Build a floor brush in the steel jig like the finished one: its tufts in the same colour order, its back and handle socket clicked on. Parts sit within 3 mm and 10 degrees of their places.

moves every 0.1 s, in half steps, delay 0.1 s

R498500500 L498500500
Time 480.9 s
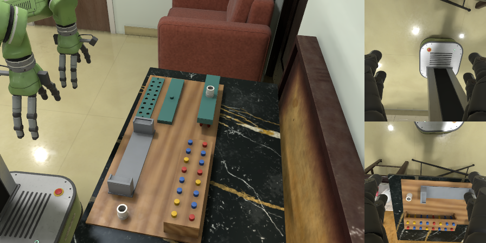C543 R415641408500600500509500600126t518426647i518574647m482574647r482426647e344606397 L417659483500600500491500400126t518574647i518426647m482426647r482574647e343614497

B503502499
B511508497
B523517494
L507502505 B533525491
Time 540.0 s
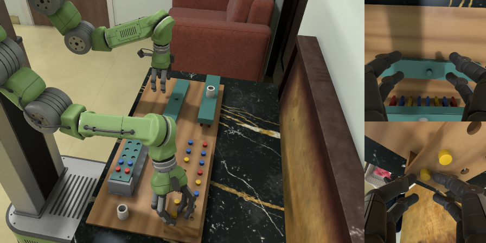C543 R506693368521591463587500550023t518480646i518519647m482520646r482481646e419642413 L488689511500600500517500598071t518543646i518457646m482457646r482543646e414646519

R500502500t500505500i500495500
Rt500504500i500496500m500496500r500504500
Rm500496500
R498494502t500501499i500498499m500500501r500500501
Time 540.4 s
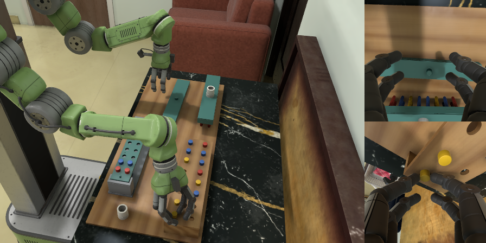C543 R506694368521591463587500550014t518485647i518515647m482516646r482485646e419642413 L488689511500600500517500598071t518543646i518457646m482457646r482543646e414646519

R498472502t500504498i500493497m500496498r500504498
R498446502t500507497i500488495m500492496r500508496
R498420500i500489496
R495406505m500495498
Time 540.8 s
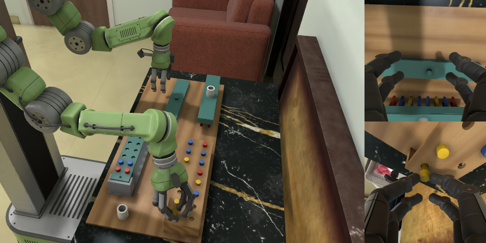C543 R506688368521591463587500550012t518486646i518514646m482511645r482489645e419641413 L488689511500600500517500598071t518543646i518457646m482457646r482543646e414646519

R476432534r500502500
R455470565
R441492583e443510535 Le502502500
R438498589
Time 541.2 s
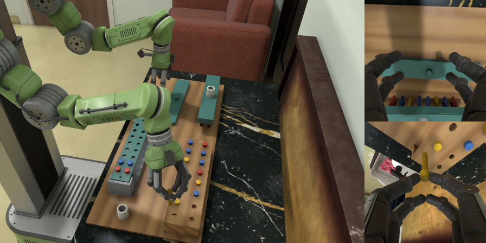C543 R501674375522591463587499550011t518486646i518513646m482508643r482493643e416640415 L489689511500600500517500598071t518543646i518457646m482457646r482543646e414647519

R438500591
R438502589
R438502589
R438502589
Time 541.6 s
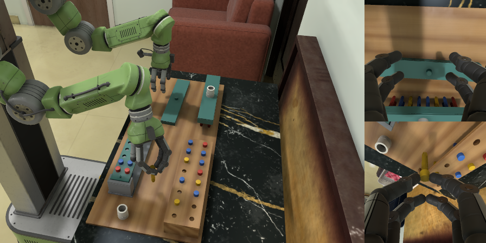C543 R488674394522590463587499550011t518486646i518513646m482508643r482493644e402642422 L488689511500600500517500598071t518543646i518457646m482457646r482543646e415647519

R439502587
R441502583
R455512563
R471520540
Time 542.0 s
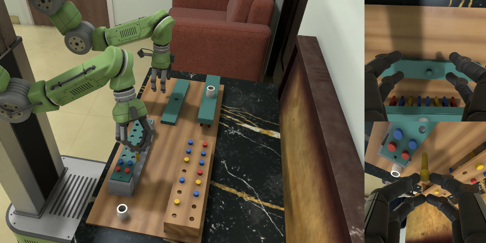C543 R475674413522590463587500550011t518486646i518513646m482508643r482493644e390643424 L488689511500600500517500598071t518543646i518457646m482457646r482543646e415647519

R485516520
hold
hold
hold
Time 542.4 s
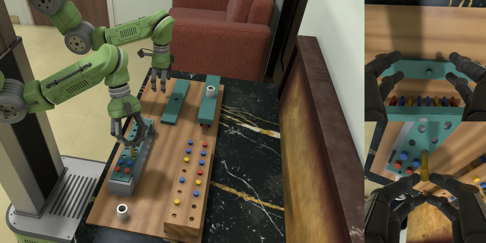C543 R472677419521590463587500550011t518486646i518513646m482508643r482493644e387644423 L489689511500600500517500598071t518543646i518457646m482457646r482543646e415647519

R498506502
R496514501
R498526502
R500536500
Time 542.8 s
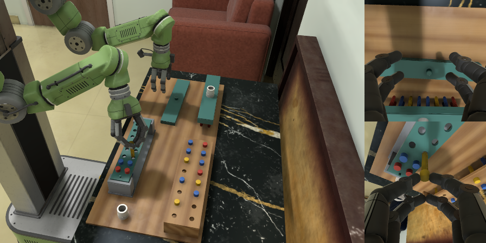C543 R471679419521591463587500550011t518486646i518513646m482508643r482493644e387644423 L488689511500600500517500598071t518543646i518457646m482457646r482543646e415647519

R500542498
R498544498
R498536500
R498526500
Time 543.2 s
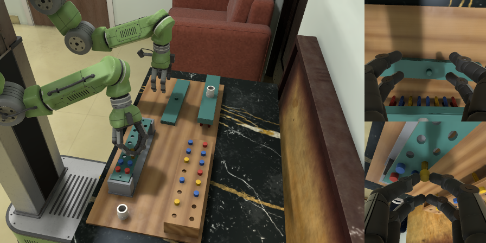C543 R472688419521591463587500550011t518486646i518513646m482508643r482493644e386646423 L488689511500600500517500598071t518543646i518457646m482457646r482543646e415647519

R498514500
hold
hold
R498502500t500506498i500493498m500499500
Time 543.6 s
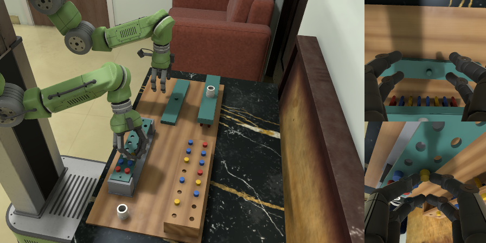C543 R472691419521591463587500550011t518486646i518513646m482508643r482493644e385647423 L488689511500600500517500598071t518543646i518457646m482457646r482543646e415647519

R498504500t500502499i500498499
Rt500499500i500501500m500501500r500499500
Rt500498500r500498500
Rt500498500i500501500m500503500r500497500
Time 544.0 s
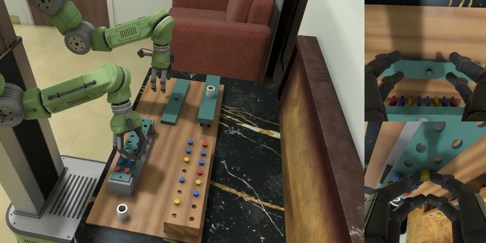C543 R472692419521591463587500550014t518485646i518515647m482508644r482493644e385647423 L488689511500600500517500598071t518543646i518457646m482457646r482543646e415647519

R498492500t500497500i500502500m500503500r500497500
R500474498t500497500i500504500m500504500r500496500
R505458493m500505501r500494501
R523466471t500498500i500503500m500506502r500493502
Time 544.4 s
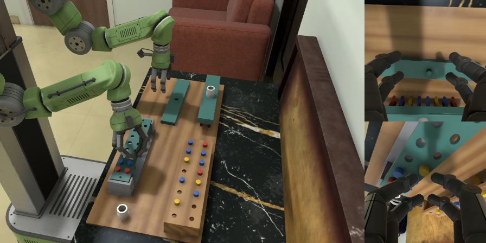C543 R472688418521591463587500550020t518482646i518517647m482511643r482489644e385647423 L488689511500600500517500598071t518543646i518457646m482457646r482543646e415647519

R543484448m500506502r500493502
R558496433m500505502r500495502
R565500426
R566502424m500502501r500498501
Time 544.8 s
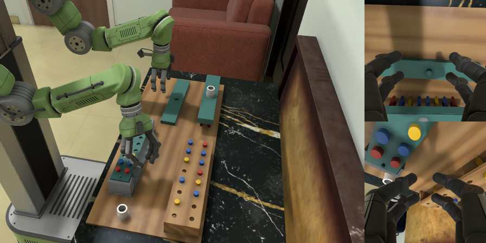C543 R483685406521591464587500550023t518480646i518519647m482518646r482482646e393646423 L488689511500600500517500598071t518543646i518457646m482457646r482543646e415647519

R563502425
R565500426
R565500426
R560502431m500501500
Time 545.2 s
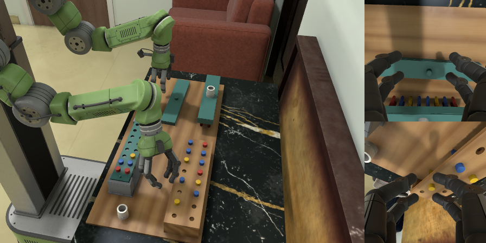C543 R497686390521591464587500550023t518480646i518519647m482519646r482481647e407644421 L488689511500600500517500598071t518543646i518457646m482457646r482543646e415647519

R551504440
R535512459
R520520477
R508528491
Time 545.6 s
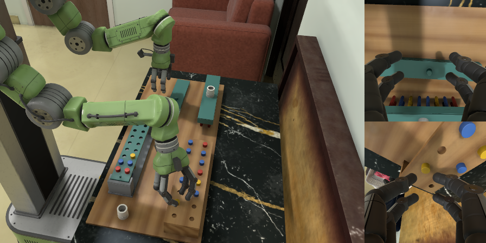C543 R507689379521591464587500550023t518480646i518519647m482520646r482481647e419641416 L489689511500600500517500598071t518543646i518457646m482457646r482543646e414647519

R500528498
R498518500
R498506502
hold
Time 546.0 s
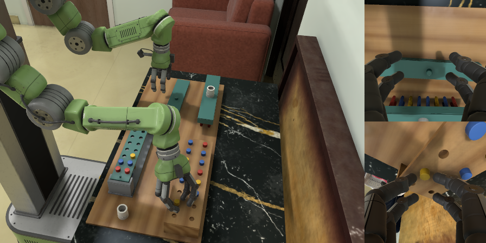C543 R508693378521591463587500550023t518480646i518519647m482520646r482481647e419641416 L488689511500600500517500598071t518543646i518457646m482457646r482543646e414647519

hold
R498500500t500502500i500497500m500498500r500503500
R498502500t500505500i500495500m500495500r500505500
Ri500495500
Rt500505500i500495500m500495500r500505500
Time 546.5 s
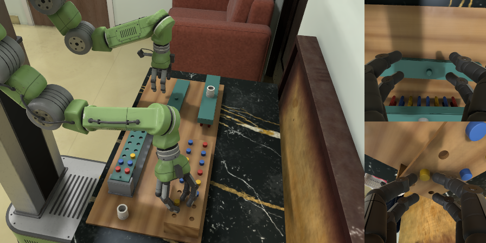C543 R508694378521591463587500550019t518482646i518517647m482518646r482483647e419642416 L488689511500600500517500598071t518543646i518457646m482457646r482543646e414647519

Rt500501500i500499500m500499500r500501500
R498494502t500504499i500494498m500495498r500506498
R498472502t500506497i500489495m500491496r500509496
R498446500
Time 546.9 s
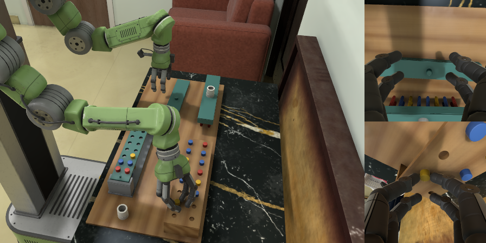C543 R508693378521591463587500550014t518485647i518515647m482514646r482487646e419642416 L488689511500600500517500598071t518543646i518457646m482457646r482543646e414647519

R500420500t500507497m500493498r500507497
R493406505i500490497r500503499
R469432529i500491497m500498500
R442472555
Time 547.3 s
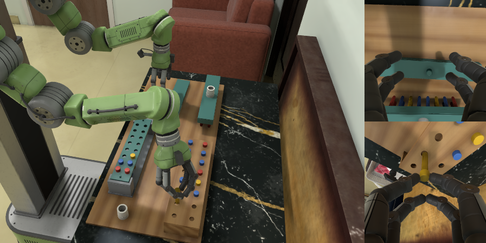C543 R508678378522591463587499550011t518486646i518513646m482507644r482494643e420639416 L488689511500600500517500598071t518543646i518457646m482457646r482543646e414647519

R428492569
R423498572
R421500574
R420502576
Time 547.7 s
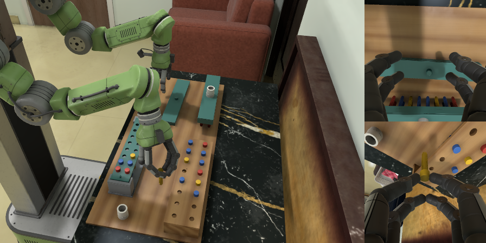C543 R494674392522590463587499550011t518486646i518513646m482507644r482494644e407642421 L488689511500600500517500598071t518543646i518457646m482457646r482543646e414647519

R420502576
R423502574
R423502572
R426504569
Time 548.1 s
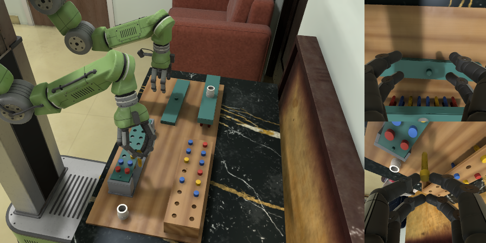C543 R477674408522590463587499550011t518486646i518513646m482507644r482494644e391644423 L488689511500600500517500598071t518543646i518457646m482457646r482543646e415647519

R443512551
R464520532
R483516515
hold
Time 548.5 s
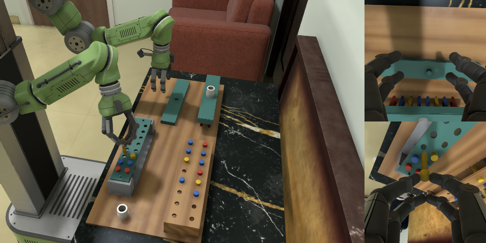C543 R465676419522590463587500550011t518486646i518513646m482507644r482494644e382644422 L488689511500600500517500598071t518543646i518457646m482457646r482543646e415647519

hold
hold
R496506501
R496516501
